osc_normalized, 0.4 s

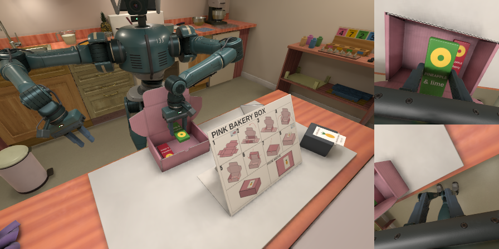R 436 -311 967, 3 35 -94, -6 -93 -35, 34. L 448 43 933, 1 0 -100, 21 -98 0, 49. Base. Camera 1026 -99 1426, -75 24 -61, 31 95 -1

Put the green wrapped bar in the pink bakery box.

[0.000, 0.000, 0.000, 0.000, 0.000, 0.000, 0.39, 0.004, -0.002, -0.071, 0.000, 0.000, 0.000, 0.14, 0.000, 0.000, 0.000]
